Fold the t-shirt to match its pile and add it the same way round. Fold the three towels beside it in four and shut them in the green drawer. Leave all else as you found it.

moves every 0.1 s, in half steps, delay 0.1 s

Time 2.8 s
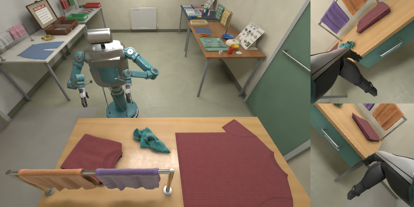C546 R337735481500600500516500401096t515488623i521606624m504606625e283729536 L436727485500600500484500599096t515512623i521394624m504394625e493701544

hold
E500490
E500465
E500432
E500405
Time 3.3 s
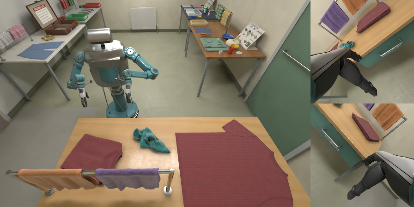C546 R337735481500600500516500401096t515488623i521606624m504606625e283729536 L436727485500600500484500599096t515512623i521394624m504394625e493701544

E501396
E501406
E500435
hold
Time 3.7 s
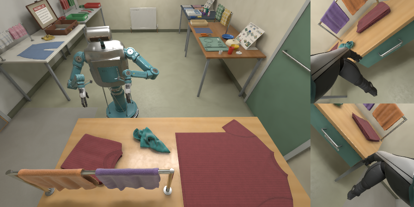C546 R337735481500600500516500401096t515488623i521606624m504606625e283729536 L436727485500600500484500599096t515512623i521394624m504394625e493701544

hold
hold
hold
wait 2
E501500
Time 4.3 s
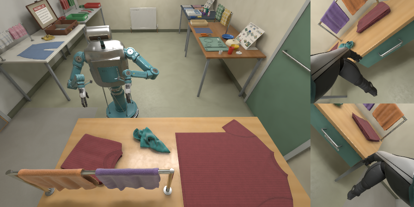C546 R337735481500600500516500401096t515488623i521606624m504606625e283729536 L436727485500600500484500599096t515512623i521394624m504394625e493701544

E513503
E539510
E571518
E596524
E605526
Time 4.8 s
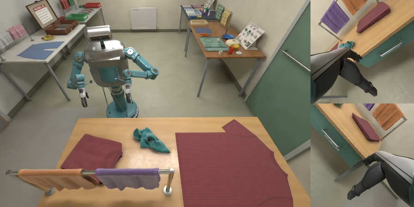C546 R337735481500600500516500401096t515488623i521606624m504606625e283729536 L436727485500600500484500599096t515512623i521394624m504394625e493701544

E594523
E565516
hold
hold
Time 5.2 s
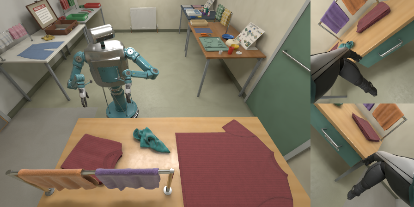C546 R337735481500600500516500401096t515488623i521606624m504606625e283729536 L436727485500600500484500599096t515512623i521394624m504394625e493701544

hold
hold
hold
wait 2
E488507
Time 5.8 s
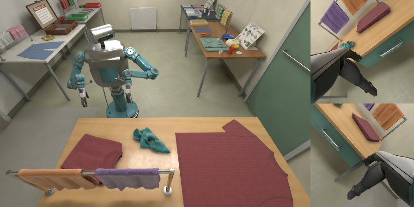C546 R337735481500600500516500401096t515488623i521606624m504606625e283729536 L436727485500600500484500599096t515512623i521394624m504394625e493701544

E461521
E428539
E401553
E389560
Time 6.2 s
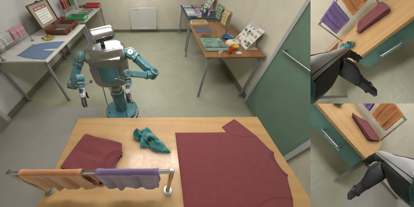C546 R337735481500600500516500401096t515488623i521606624m504606625e283729536 L436727485500600500484500599096t515512623i521394624m504394625e493701544

E397556
E424541
hold
hold
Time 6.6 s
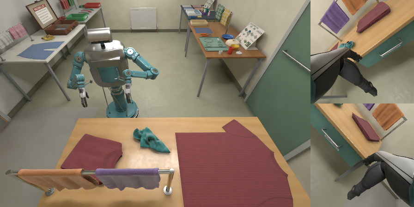C546 R337735481500600500516500401096t515488623i521606624m504606625e283729536 L436727485500600500484500599096t515512623i521394624m504394625e493701544

hold
hold
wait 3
B500501500
B502504500
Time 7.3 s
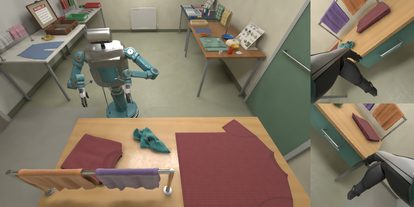C546 R337735481500600500516500401096t515488623i521606624m504606625e283729536 L436727485500600500484500599096t515512623i521394624m504394625e493701544

B504508499
B506512499
B507517498
B509521498
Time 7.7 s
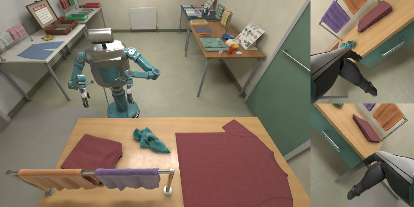C546 R341735480500600500516500401096t515488623i521606624m504606625e286729535 L440727484500600500484500599096t515512623i521394624m504394625e496701543

B511526498
B513530497
B515533497
B517537497
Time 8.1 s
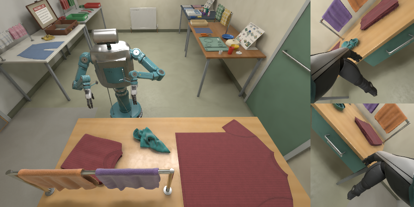C546 R353735477500600500515500401096t515488623i521606624m504606625e297729533 L452727480500600500485500599096t515512623i521394624m504394625e508701539

B518541496
B520544496
B521547496
B522550495
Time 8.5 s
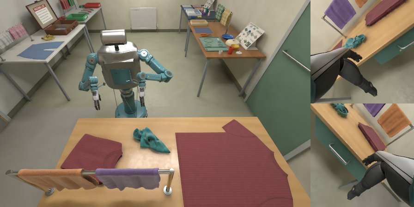C546 R372735471500600500514500401096t515488623i521606624m504606625e316729529 L470726474500600500486500599096t515512623i521394624m504394625e526701532

B524553495
B525556495
B526558495
B527560494
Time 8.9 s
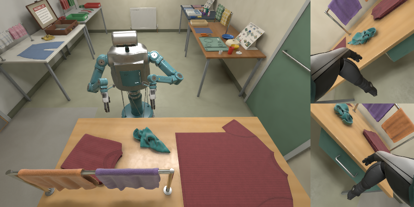C546 R395735465500600500512500401096t515488623i521606624m504606625e340729523 L494727465500600500488500599096t515512623i521394624m504394625e550701523

B528561494
B528563494
B529564494
B529565494
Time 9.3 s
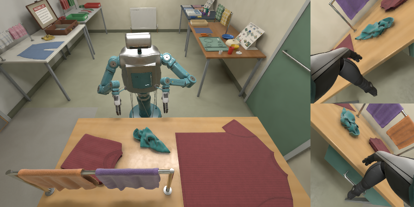C546 R422735456500600500510500401096t515488623i521606624m504606625e368729516 L521727455500600500490500599096t515512623i521394624m504394625e578701512

B529566494
B530567494
B530567494
B530566494
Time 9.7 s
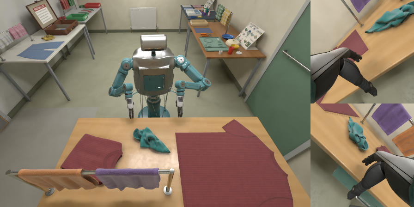C546 R451735447500600500508500400096t515488623i521606624m504606625e397729507 L550726443500600500492500600096t515512623i521394624m504394625e608701500

B529565494
B529564494
B529564494
B528562494
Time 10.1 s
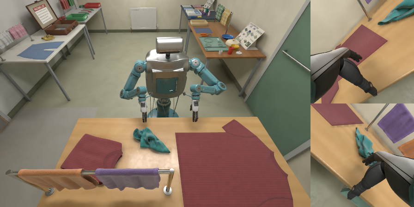C546 R479735437500600500507500400096t515488623i521606624m504606625e427729498 L578726432500600500493500600096t515512623i521394624m504394625e637701487

B527560494
B526559495
B525557495
B524554495
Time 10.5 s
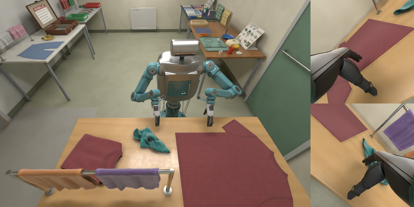C546 R508735426500600500505500400096t515488623i521606624m504606625e460729487 L607727419500600500495500600096t515512623i521394624m504394625e670701471

B523551495
B521548496
B520545496
B519542496
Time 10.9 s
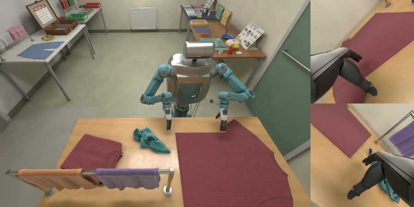C546 R527735419500600500503500400096t515488623i521606624m504606625e477729482 L625727411500600500497500600096t515512623i521394624m504394625e687701463

B517538496
B515534497
B514530497
B512527498
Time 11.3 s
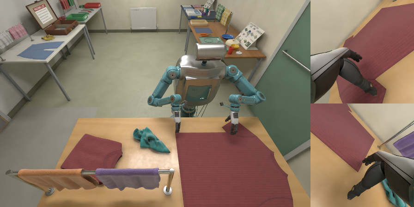C546 R544735412500600500502500400096t515488623i521606624m504606625e497729474 L642727403500600500498500600096t515512623i521394624m504394625e707701453

B510523498
B508518498
B506513499
B504509499
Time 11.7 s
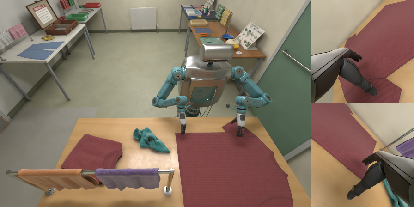C546 R551735409500600500502500400096t515488623i521606624m504606625e504729472 L650727399500600500498500600096t515512623i521394624m504394625e714701450

B502505499
hold
hold
R498500498t500501500i500499500m500498500 L502502504500504502500t500499500i500501500m500502500
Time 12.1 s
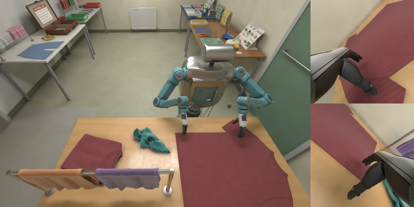C546 R553735408500600500501500400096t515488623i521606624m504606625e507729471 L651727398500600500499500600096t515512623i521394624m504394625e716701448

R496500494t500505501i500497501 L508504508500506502500t500495501i500503501
R494500490t500502501i500499501 L512506514500510504500t500498500i500501500
R492502486t500505501i500495501m500495500 L512508518502514506500t500495501i500506501m500505500
R492502486t500504501i500494501m500495500 L516510522502516506500t500496501m500505500
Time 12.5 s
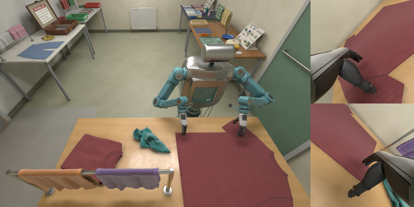C546 R552735406500600500502500400096t515491624i521602625m504604625e506728470 L653728401497600501506500600096t515508624i521398625m504396625e721700454

R490504486t500507500i500497500m500495500 L518510524502518506500t500493501i500507501m500505500
R490504486t500505500i500502499m500495500 L518512526500518506500t500494500i500505500m500505500
R490506484t500504500i500501498m500495500 L518514526500518506500i500504500m500505500
R490506484t500505500i500497498m500495500 L518516526502518506500t500496500i500503500m500505500
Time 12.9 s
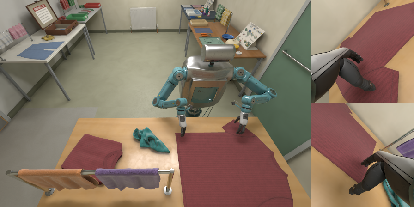C546 R550736403500600500502500400083t515498624i521595627m504598625e506728470 L656730406494600501518500598083t516501625i521405626m504402625e727697461

R490506486t500505500m500495500 L518516528502516508500t500495500i500504500m500505500
R490506486i500493499m500495500 L520516530502516508500t500495500m500505500
R490506486t500504500i500496500m500493500 L520516530502518506500t500495500i500506500m500507500
R492508486t500505500i500495500m500495500 L520516530502518504500t499495500i500504500m500505500
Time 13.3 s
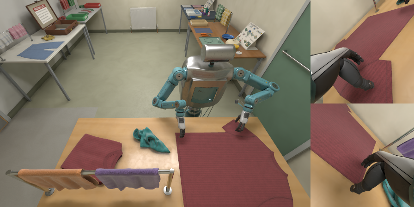C546 R548737400500600500501500400072t515503624i521590625m504592625e505727470 L660733412489599504530500595073t516496624i521409626m504409625e734690472

R492508486t500507500i500495500m500493500 L518518530500516504500t500495500i500506500m500507500
R490510486t500504500 L517520532500514502500t500496500
R490512486t500506500i500495500m500493500 L517520534500514500500t500494500i500506500m500507500
R492514488i500495500 L517520534502512500500t500496500
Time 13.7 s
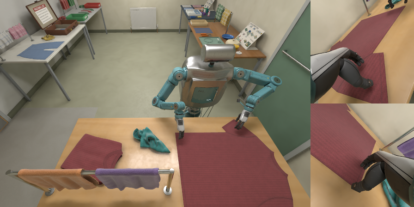C546 R546739397500600500502500400060t515509624i521584625m504584625e505727470 L664737419488599505541500591061t515491624i521415626m504416625e738681480

R494512490t500504500i500495500m500495500 L516520530502510500500t500496500i500504500m500505500
R494510492t500504500i500495500m500495500 L514516524500508500500t500496500i500504500m500505500
R494508494t500504500i500495500m500495500 L510512518500506500500t500496500i500505500m500505500
Rt500504500 L506506510t500496500i500505500
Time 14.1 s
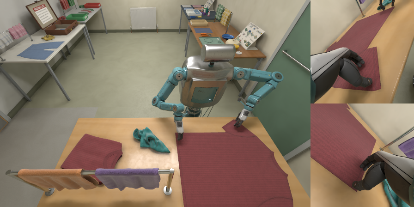C546 R544741395500600500501500400049t515514624i521578625m504578625e504727470 L667741425488599507548500588050t515486624i521421626m504422625e740674486

Rt500501500m500499500 Lt500499500i500502500m500501500
Rt500507499i500495499m500497499 Lt500493499i500505499m500503499
Rt500501500i501500500m499500500 Lt500499500i500501500m499500500
Rt500503500i500498500m500499500 Lt500498500i500502500m500501500
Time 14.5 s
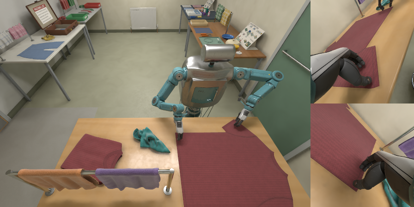C546 R544742395500600500501500400040t515519624i521573625m504574625e504727471 L667742426488599507548500587041t515481624i521426625m504426625e741673486

R500504500t500499500i500502500m500501500 L500504500t500501500i500498500m500499500
R500508498i500501500m500501500 L500508500m500499500
R500510498 L500510500
R500510500 L500508500
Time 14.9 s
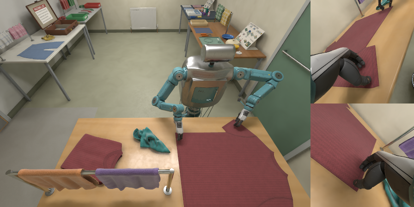C546 R544743394500600500501500400041t515519624i521575625m504575625e504727471 L667743426488599507548500587042t515482624i521425625m504425625e740673486

R500508500 L500508500
R500508500 L500510500500502500500
R500510500 L500510500
R500510500 L500508500
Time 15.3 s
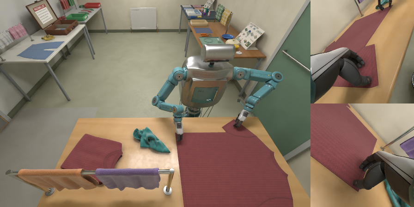C546 R544745394500600500501500400042t515519624i521575625m504575625e504727472 L667745426488599507549500587042t515482624i521424625m504425625e740675486

R500510500 L500510500
R500500500 L500500500
hold
Lm500499501
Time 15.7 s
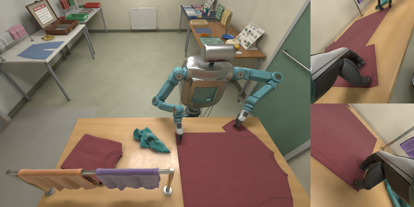C546 R544745394500600500501500400042t515518624i521575625m504575625e504727472 L667745426488599507549500587042t515482624i521424625m504425625e740675486

Ri500501500m501500501 Lm500499501
hold
Lm500499501
R502502500
hold
R502504500m500501500 L500504500
R500506500
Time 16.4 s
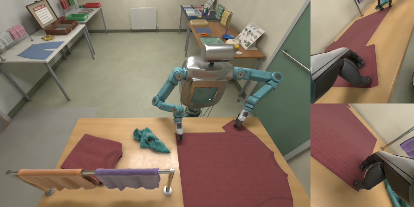C546 R544745394500600500501500400042t515518624i521575625m505575625e504727472 L667745426488599507549500587042t515482624i521424625m504425625e740675486

Rm499501500 L500506500m501498501
Ri500501501
R500506500t500502500i500498500m500498500 Lt500497500i500503500m500501500
Rt500505500i500497500m500499500 Lt500495500
Rt501513498i500492498m500496499 Lt501487498i500508499m500504499
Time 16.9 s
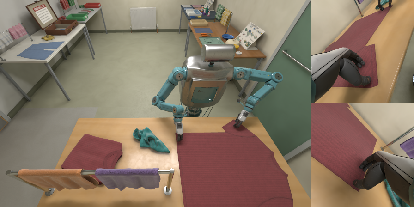C546 R544745394500600499501499400041t515519624i521575625m504575625e504727472 L667745426488599506549501587040t515481624i521426625m504426625e740675486

R500508502t501520496i500487498m500493499 Lt501480496i500512498m500508499
Rt501521495i500486497m500492499 Lt501479495i500514497m500509499
Rt501516496i500488498m500492499 L500504502m500508499
Rt500506499i500493499 L500504502t500495499i500505499m500506499
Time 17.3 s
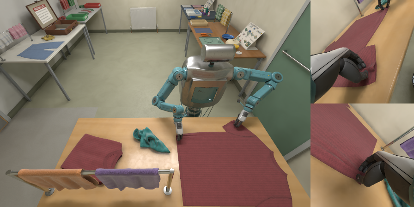C546 R544745394500600499502499400008t516541620i521561623m504566623e504728473 L667745426488599506549500587007t517459620i521440623m504434623e740675486

Rt500498501i500498500m500497500 L500506502t500503502i500500501m500503500
Rt499495502i500501501m500499501 Lt499507503i500497502m500502501
R500506500t499494502 Lt499507503
Rt499494502i500502501m500500501 Lt499506502i500497501
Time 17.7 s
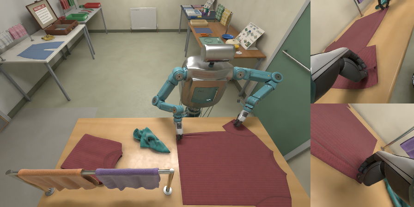C546 R544745394500600499502499400008t516539621i521560623m504564623e504728473 L667745426488599506549500587009t516462622i521440624m504437623e740675486

Rt499495502i500503501m500500501 Lt500505502
Rt500495502 Lm500500501
R500508502t500494502i500504501m500502501 Lt500504501i500498501m500499502
Rt500492502i500505501m500503501 Lt499506501i500496501m500497502
Rt499491501i500506501m500504501 Lt499508501i500495501m500495501
R500508500t499491501i500506501m500504501
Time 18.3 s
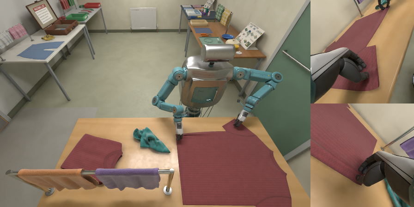C546 R544745394500600499501499400015t516534623i521563624m504564624e505728473 L667745426488599506549501587017t515468624i521436625m504437624e740675486

R500506500t499491502m500504502 Lt500507501m499495502
Rt500497501i500501501m500500501 Lt500502501i501500500
Rt500504500i500499500 Lt500497500i500503499m500499501
Rt501512497i500494498m500497499 Lt501492499i500506499m500500501
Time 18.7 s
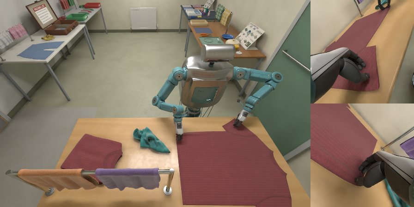C546 R544745394500600499501499400023t515528624i521566625m504565625e505728472 L667745426488599506549500587020t515470624i521434625m504435624e740675486

Rt501517496i500491498m500496499 L502506500t501491498i499506499m500501500
Rt501516495i500490497m500495498 Lt501490497i500506498m500502500
Rt502517493i499489496m500494498 Lt501487495i500509497m500505499
Rt502512495i499491497m500495499 Lt501490497i500507498
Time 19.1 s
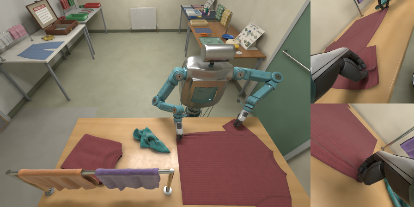C546 R544745394500600500502500400002t516543620i521558623m504561623e505728472 L667745426488599506549500587007t516460622i521441623m504437624e740675486

R500506500t501507498i500494499 Lt500495499i500504500m500503500
Rt501505499i500495499 Lt500498500i500502500
Rt501503499i500496499m500499500 L500506502t500501501
Rt500500501i500498500m500499501 Lt500503501i500499500m500501501
R498508502t500497501i500500501m500500501 Lt500505502i500498501m500500502
Rt500499501i500499500 Lt500503501i500499500m500500501
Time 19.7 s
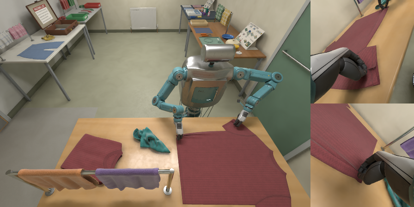C546 R544745394500600499502499400000t516544621i521557623m504558623e505728473 L667745426488599506549501587000t516456621i521444623m504440623e740675486

Rt500502500i500498500m500499501 Lt500498500i500502500m500501501
R500508500t501505499i500496499m500498500 Lt501493498i499505499m500502500
Rt502513495i500491497m500495499 Lt501485494i499510497m500505499
Rt502518492i499487495m500493498 Lt502482491i499513494m500507498
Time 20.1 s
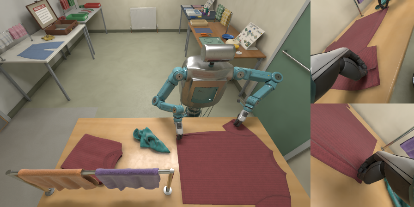C546 R544745394500600499502499400000t516543622i521556624m504557624e505728473 L667745426488599506549501587000t516456622i521444624m504441623e740675486

R500506502t503520490i499486494m500493497 Lt502482491i499514494m500507498
Rt502518491i499487494m501494497 Lt503483491
R498508502i500486494m501494498 Lm500504499
L502506500t504483492i500515494m500504499
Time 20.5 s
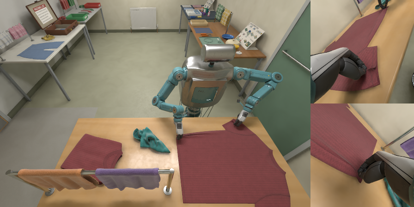C546 R544745394500600499502499400000t516548620i521554623m505554623e505728473 L667746426488599507549500587000t514452620i519445624m504446622e740675486

Rt503518491i499485493 Li501516493m500504499
Rm500494497 Lt505482492m501505499
Lt504482491
Ri498485493
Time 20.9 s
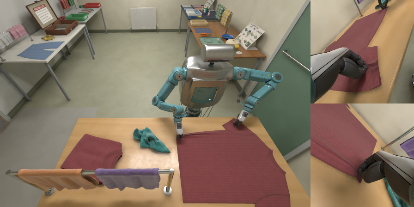C546 R544745394500600499502499400000t515548620i522554624m505554623e505728473 L667746426488599506549500587000t515449619i524449623m505446622e740676486

Li495513494m500506498
Lt500512505i496494503m499495503
Rm500493497 Lt501508505i498499502m499500503
hold
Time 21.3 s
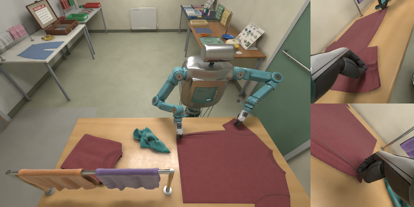C546 R544745394500600499502499400000t516549620i523554623m504554623e504728473 L667745426488599506549500587000t513451621i521446625m504446623e740676486

Lt502503503i500504500m500501502
Lt502501502i500505500m500503502
R500506500 L502506500i499506499m500503501
R500502500 L502498496t502500501m500499501
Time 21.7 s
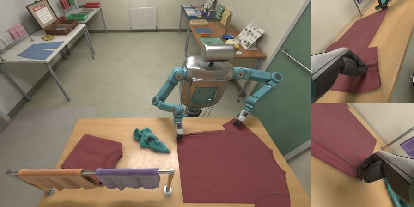C546 R544745394500600499502499400000t516549620i523554623m504553623e505728473 L667745426488599506549501587000t514453624i522447626m504448625e740675486

R500498498t503517491 L502490488t503490496i498512495m501503498
R500492496t503517491 L502476480t504478490i498519492m501508496
R498486494502500500500i496485494 L500464474500498500500t505472485i497523489m501511494
R498482492 L501460468500496500500i498523489
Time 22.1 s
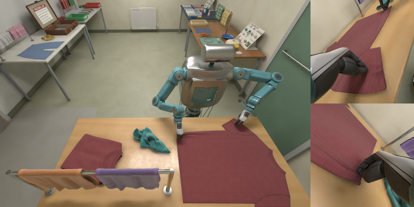C546 R544744394500600500501500400000t515551619i523554624m504550622e505727471 L667740422488599507549500587000t512451623i520449626m504447626e740676485

R500484490i497484493 L501462468500496500500
Rt501489505i501501501m500503503 L500478480500496500500
R500498498t501492505i502497501m500500503 L500492494t504494497i499507497m500505498
Rt501494504i500496500
